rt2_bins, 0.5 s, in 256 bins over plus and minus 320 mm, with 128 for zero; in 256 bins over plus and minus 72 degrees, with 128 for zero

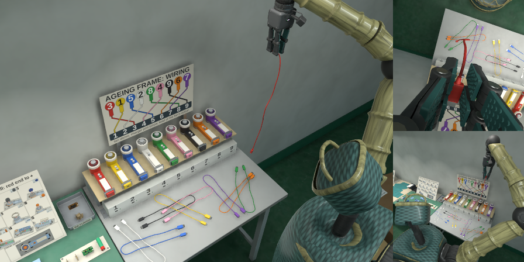R 550 -324 820, 0 0 -100, 19 98 0, 15. Camera -10 711 1464, 49 -54 -68, -73 -69 2

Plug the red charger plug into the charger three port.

0 128 128 128 128 128 128 255
